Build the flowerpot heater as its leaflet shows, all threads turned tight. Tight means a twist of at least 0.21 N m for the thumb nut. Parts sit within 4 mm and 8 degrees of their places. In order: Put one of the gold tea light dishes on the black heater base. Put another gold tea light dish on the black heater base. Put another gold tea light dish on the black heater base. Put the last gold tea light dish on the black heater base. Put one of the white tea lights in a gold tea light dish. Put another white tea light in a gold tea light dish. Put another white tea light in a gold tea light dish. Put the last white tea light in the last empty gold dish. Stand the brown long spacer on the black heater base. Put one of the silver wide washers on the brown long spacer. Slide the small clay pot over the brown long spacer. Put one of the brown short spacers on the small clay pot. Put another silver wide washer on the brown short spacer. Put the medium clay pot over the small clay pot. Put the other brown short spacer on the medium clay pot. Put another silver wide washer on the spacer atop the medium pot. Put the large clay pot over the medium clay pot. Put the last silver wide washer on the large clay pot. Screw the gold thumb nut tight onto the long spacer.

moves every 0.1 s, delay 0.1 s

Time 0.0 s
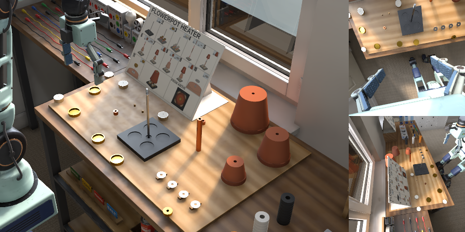C539 R433725573500600499570499429138e405624496

hold
B501502500
B503507500
B507515500
B510522500
B513528500
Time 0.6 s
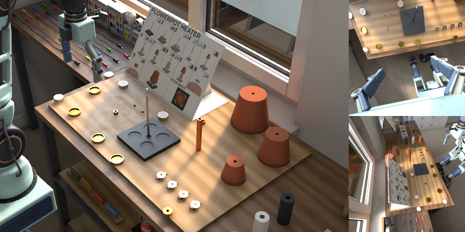C539 R431725578500600500570500429138e403624502

B515531500
B516533500
B515532499
B514531499
B512526500
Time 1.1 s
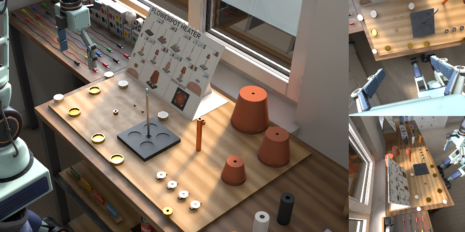C539 R425725597500600499570499429138e397624520

B510521500
B507515500
B503508500
hold
hold
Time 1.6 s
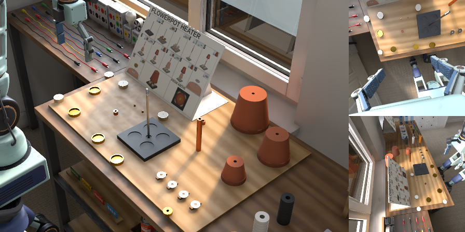C539 R422725604500600499570499429138e394624527

hold
hold
R500501501500500500496
R500507508
R500515517500499500484
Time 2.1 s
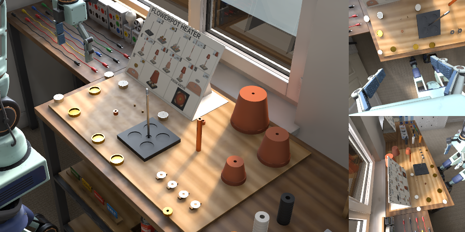C539 R422726605500600499570499429134e395624528

R500525528
R500532535500498500485
R501535537500497500500
R501536538501496500485
R500537538501496500500
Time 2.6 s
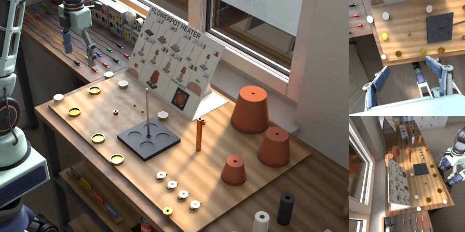C539 R423743623500600498573499432109e406633547

R500538537501497500485
R501538536501497500500
R501538536502496499486
R501539535501496499500
R500540534501497500485
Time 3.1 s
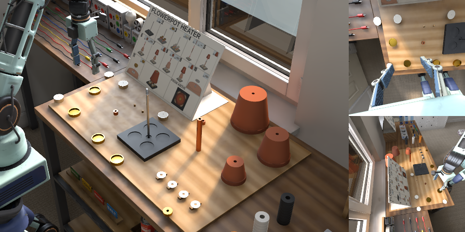C539 R423764642500600498578499437082e413649569

R501540533501497500500
R501540532502496500485
R501540532
R501537529501498499500
R501529520
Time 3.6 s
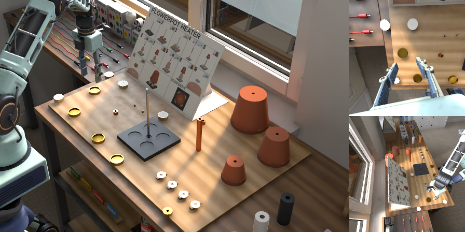C539 R423785659500600499581499441061e415671585

R500522511
R501511504
hold
hold
hold
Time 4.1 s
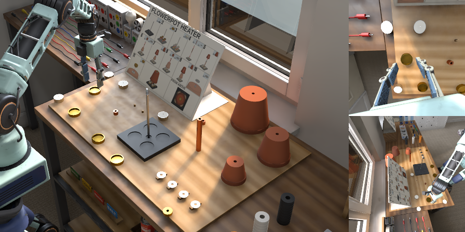C539 R423791662501600499581499442061e414676588

hold
R500507501
R500514502
R500518501
R501517501
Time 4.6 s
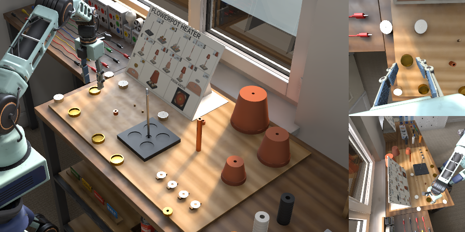C539 R424796662501600499581499442061e414679589

R501512501
R500509500
hold
hold
R500500500500500500480
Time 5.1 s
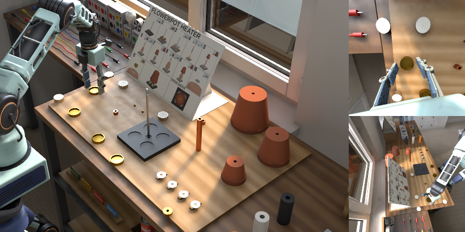C539 R424800663501600499581499442061e414682590

hold
hold
hold
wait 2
R500500500500500500493
R500500500500500500504
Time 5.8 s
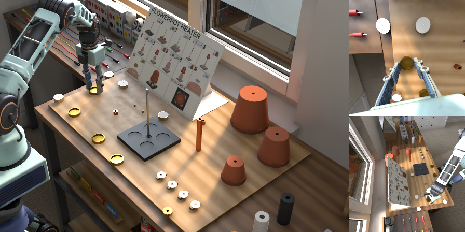C539 R424800663501600499581499442045e415682590

hold
hold
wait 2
R500491499
R502482497
R511480489
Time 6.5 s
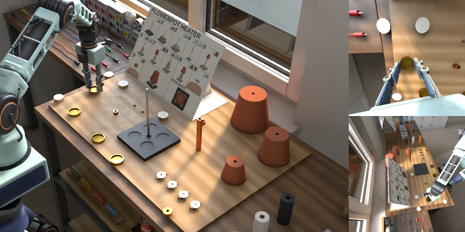C539 R424796662501600500581499442045e415679589

R520485479500499501500
R529486471500498501500e522477478
R534486466500498500500
R535488464499497500500
R537490463499497500500
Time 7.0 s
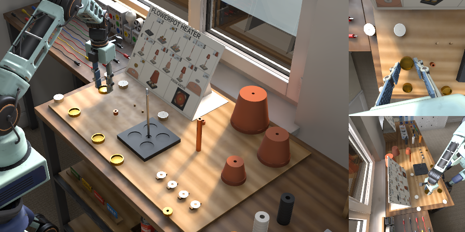C539 R439789647500600500583500445045e424667577

R537492462499497500500
R537493462499497500500
R536494462499497500500
R537496462500497500500
R536498463500497500500
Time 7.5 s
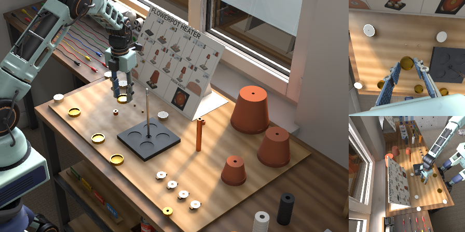C539 R459785625500600500586500450045e434659563

R536500463499497499500
R538502462499497499500
R536503464500498500500
R530505470500499500500e518502479
R522507477e514504485
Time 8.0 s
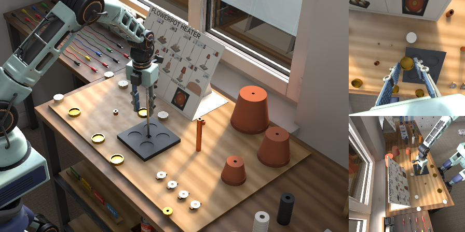C539 R477786606500600500588500453045e443658551

R513511486e509506495
R505513495e505507502
R501509500e502505503
Re500502501
hold
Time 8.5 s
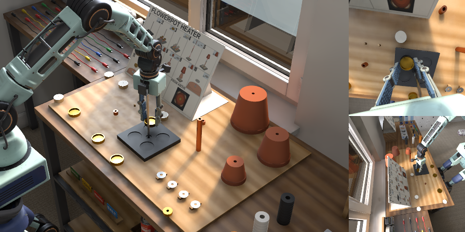C539 R481791603500600499589499453045e446660550

hold
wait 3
R499507499
R499514498
R499515499
R500510500
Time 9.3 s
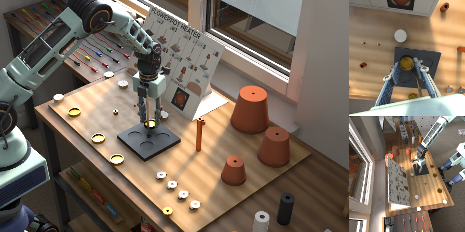C539 R481795602500600499589499453045e447663551

R500506500
hold
hold
R500500500500500500512
hold
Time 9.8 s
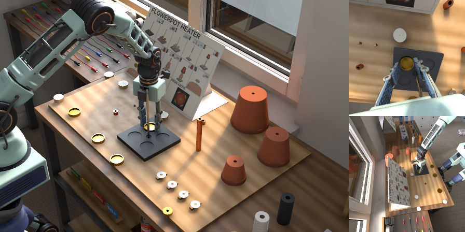C539 R480797602500600499589499454045e448663552

hold
hold
hold
hold
R500489500
R500477500
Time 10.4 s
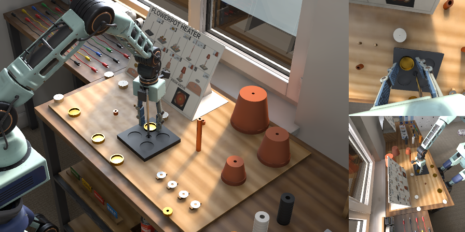C539 R480795602500600499589499453057e447662551

R500463500
R500455499
R501455497500499500500
R502463494
R504475489501497501500
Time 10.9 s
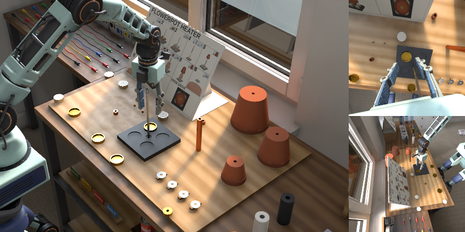C539 R481774601501600500589499454057e440650544

R503488481502495500500
R497496470504491499500
R487500462506487499504
R481502457507484499500
R478504457507484499500
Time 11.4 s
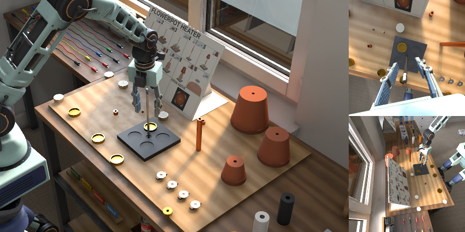C539 R477771584502600509596501473061e436641528

R474505458507484500500
R472506459507484500500
R470507465507485499500
R468509471506485499500
R470511482505489500500
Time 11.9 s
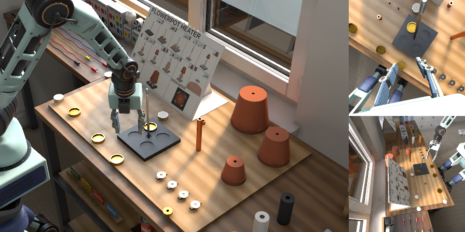C539 R461775564499597522600500502061e430635508

R478513494503493500500
R485524499
R491533500500499501500
R496532501
R499523500
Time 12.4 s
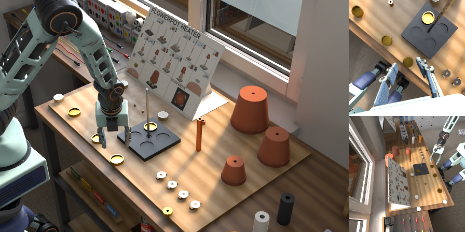C539 R453788563497597525600501508061e439641510

R500511500
R500503500
R500500500
hold
hold
R501507500
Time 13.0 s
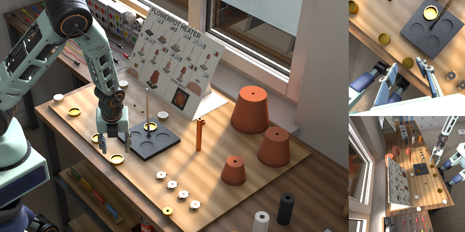C539 R453791563497597525600501508061e441643513

R501515501
R500518501
R500517500
R500513499
R500509500
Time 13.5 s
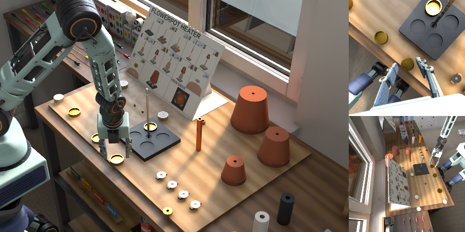C539 R453798563497597525600501508061e447649517

hold
hold
hold
R500500500500500500480
hold
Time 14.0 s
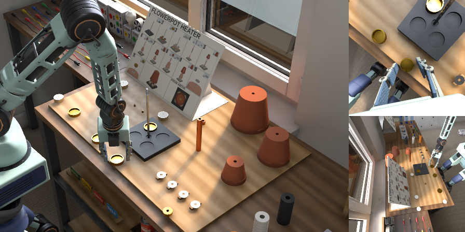C539 R453800563497597525600501508058e448649518

hold
hold
R500500500500500500493
hold
hold
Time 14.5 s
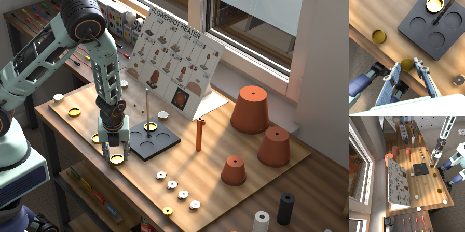C539 R453800563497597525600501508045e448649518

hold
R501491500
R502482501
R508481505500501500500
R516485510500502500500
R528485517500504500500
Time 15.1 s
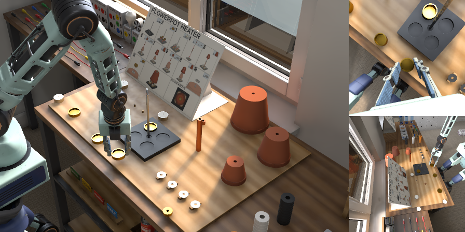C539 R457793565498597525600501507045e444645515

R536485522500507500500
R539487524500508500500
R537491523501507499500
R527497517501504499500
R517503510500502499500
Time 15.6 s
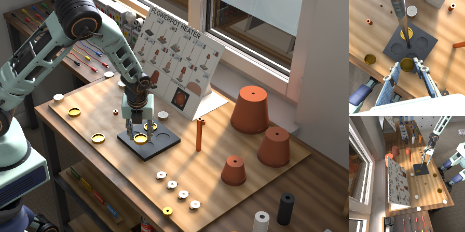C539 R475787576500597525600501495045e446648518

R509509505
R503512502
R501508500
hold
hold
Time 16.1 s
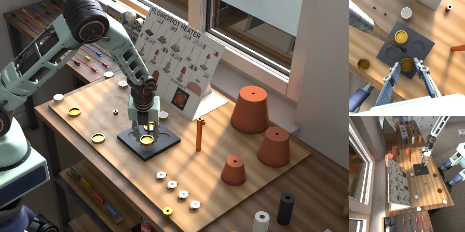C539 R478791578501597525600500495045e449651520

hold
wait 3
R500507501
R499514501
R499514500
R500510499
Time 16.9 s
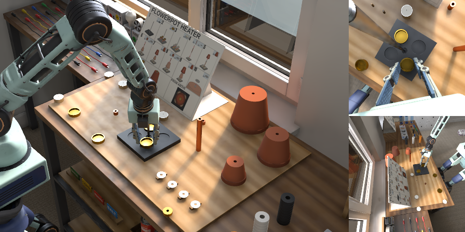C539 R478796578501597525600500495045e451653522

R500505500
hold
hold
hold
R500500500500500501512
hold
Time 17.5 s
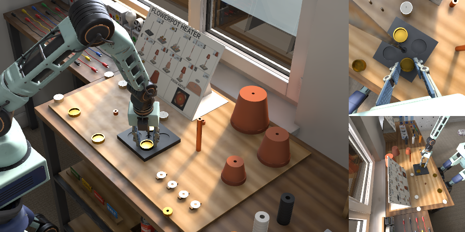C539 R478797578501597525600500495045e452654522

hold
hold
hold
hold
R499491500
R497483500
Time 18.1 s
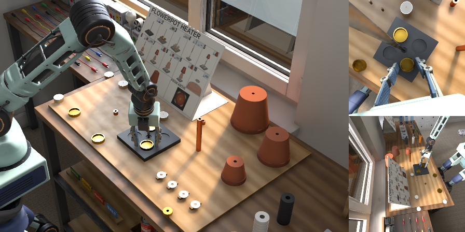C539 R478797578500597525600501495057e451653521

R488484501500499500500
R478491503500496500500
R467494507500490500500
R459494509500485500504
R455494511500483500500
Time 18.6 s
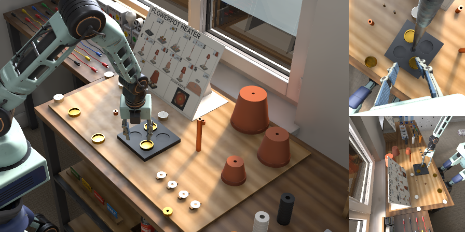C539 R466790580498597525600500505057e445647522

R455495512500483500500
R455498513500483501500
R454499515500483501500
R460500514500487501500
R469501512500491500500
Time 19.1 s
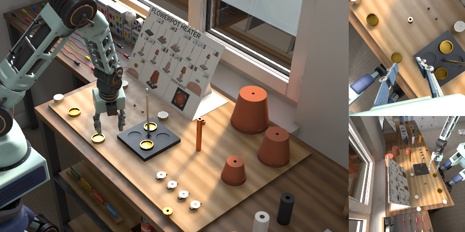C539 R442788587491597523593500536061e439644530

R481505508
R491508503
R497507501501500501500
hold
R500500500
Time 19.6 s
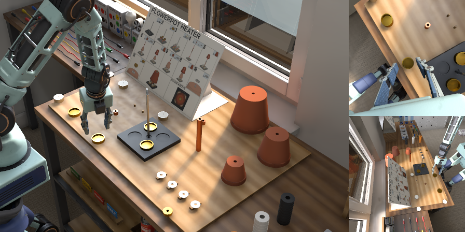C539 R435791590489597523591500541061e439645534

hold
hold
R501507500
R501515499
R500518500
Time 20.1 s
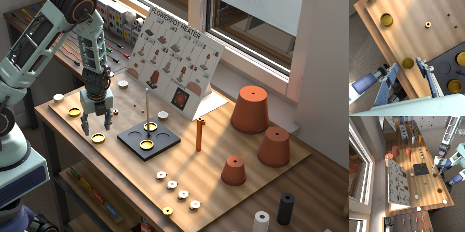C539 R435794590489597523591501541061e441647536

R500517500
R500513500
R500509499
hold
R500501500
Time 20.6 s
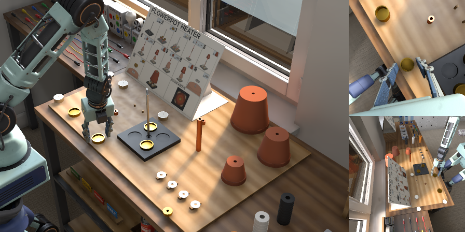C539 R435800590489597524591501541061e443651540

hold
R500500500499500500480
hold
R500500500500500500500
hold
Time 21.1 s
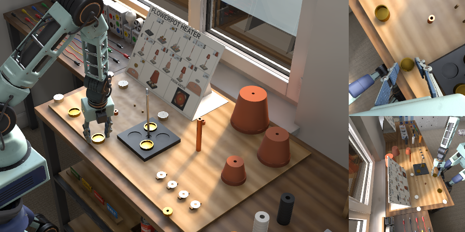C539 R435800590489597523591501541045e443651541

hold
hold
R500500500500500500494
hold
hold
R500490499
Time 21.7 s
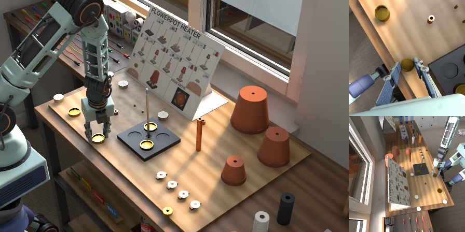C539 R435800590489597523591501541045e443651541

R502481496
R506482487
R513488477
R524490469
R534489465500499500500
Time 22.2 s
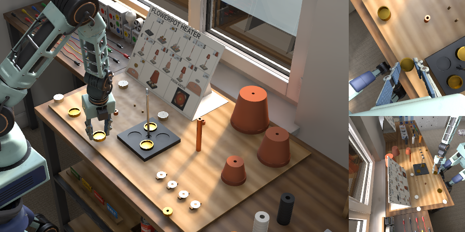C539 R439793582489597523591501541045e443646526

R543489471500495500500
R550490481500491500500
R554491491500488500500
R555492500500486500500
R553494509500485500500
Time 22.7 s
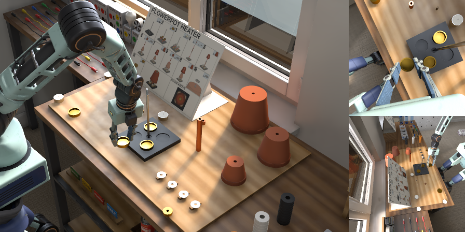C539 R464787571485597521584501555045e452654504

R551497516500484499500
R546499526500484499500
R538502532500486499500
R526505531500491498500
R516507525500496498500
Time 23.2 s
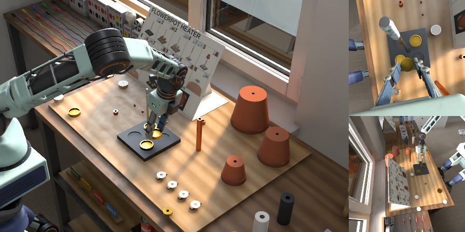C539 R489786583479596516565502576045e464671513

R507511514
R503514506501500499500
R500509502501500500500
R500502500
hold
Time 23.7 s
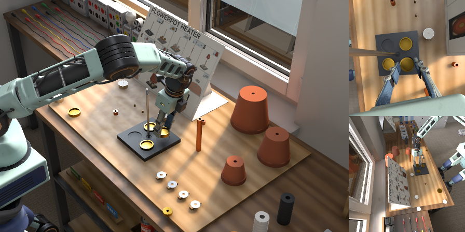C539 R492791589480597516563501577045e466675516

hold
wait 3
R499507500
R499513501
R500514501
R500510500
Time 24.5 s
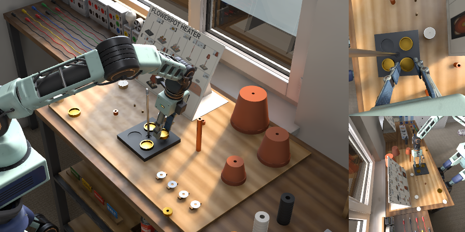C539 R492795589479597516563501577045e467678517

R500505500
hold
R500500500
hold
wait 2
R500500500500500500512
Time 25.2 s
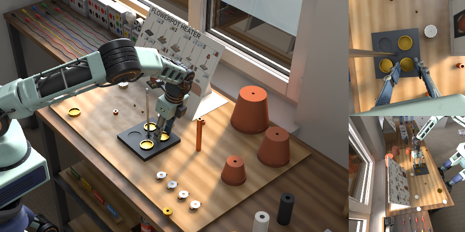C539 R492797589480597516564501577045e467678518

hold
hold
hold
hold
hold
R500490501
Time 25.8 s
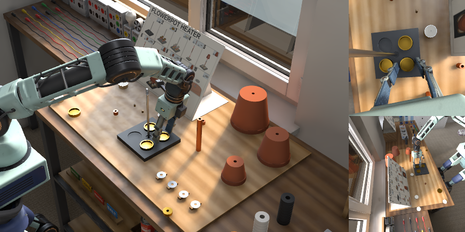C539 R492797589480597516564501577057e467679518

R502482503
R507483512
R511490522
R505492536499499499500e500508526
R494491543498499497500e496504533
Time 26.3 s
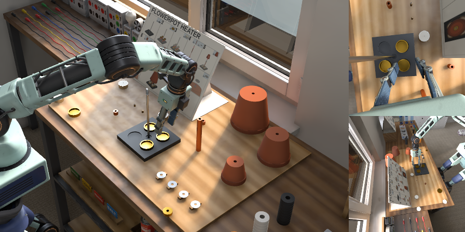C539 R495790595480597515563501577057e467678524

R478491544497499496500
R465493539497499496500
R457496532498499496500
R453497528498499496500
R452497525498499497500
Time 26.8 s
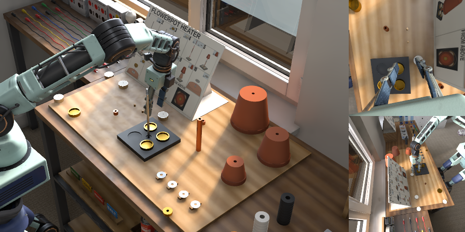C539 R479787616486598510562501579057e459672541

R451497523498499497504
R450498522497499497500
R451498521497499497500
R449499518498498497500e478490525
R447500514498498497500e477490523
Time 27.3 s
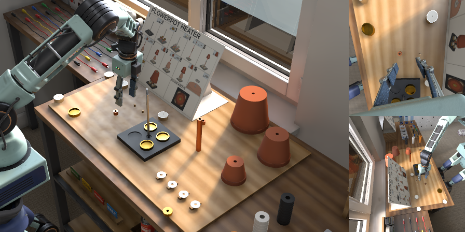C539 R453785629492600505560500580061e447665555

R446501510497499496500e474490523
R446502506497499496500e472490521
R446503499498499497500e472490518
R449504494498499498500e472489515
R454505490498499499500e476491511
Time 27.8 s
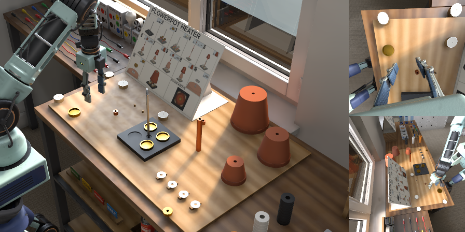C539 R423787632499600501558500581061e431659566

R462505489499499499500e482493508
R475508491e489497506
R488510495
R496508498
hold
